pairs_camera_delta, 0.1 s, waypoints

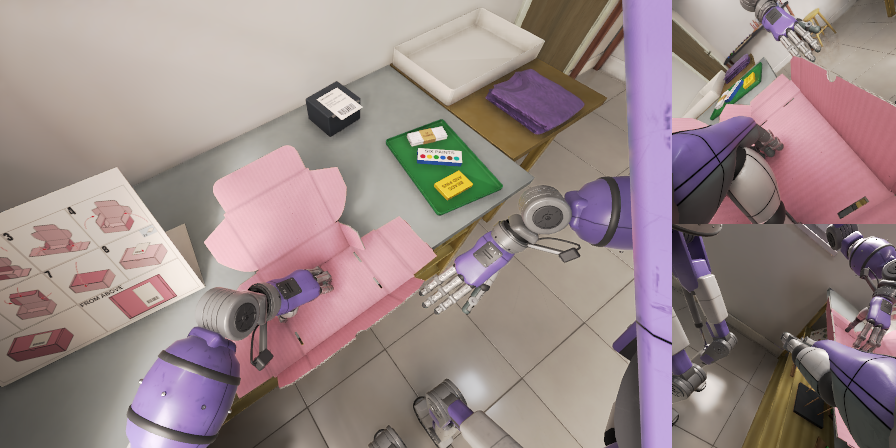R 281 132 655, 5 49 87, -85 47 -22, 30, tips 55 104 75, 27 144 97, 4 154 102, -18 145 97. L -64 166 644, 1 41 91, -81 54 -24, 96, tips 15 9 123, 21 -106 124, 4 -106 125, -13 -107 122. Base. Camera 1453, -6 -49 -87

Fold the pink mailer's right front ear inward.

R: position x=-11 y=-10 z=+11 rotation rx=+0.1 ry=+0.1 rz=+0.0 grip=+1 thumb thumb_x=+0 thumb_y=+0 thumb_z=+0 index index_x=+0 index_y=-1 index_z=+1 middle middle_x=+1 middle_y=-1 middle_z=+0 ring ring_x=-1 ring_y=+0 ring_z=+0 | L: position x=-1 y=+8 z=+8 rotation rx=-1.7 ry=-0.8 rz=+0.6 grip=-10 thumb thumb_x=+3 thumb_y=-1 thumb_z=+0 index index_x=-1 index_y=+2 index_z=+0 middle middle_x=+2 middle_y=+9 middle_z=+2 ring ring_x=+0 ring_y=+0 ring_z=+0 | base forward=+0 left=+0 turn_left=+0.0
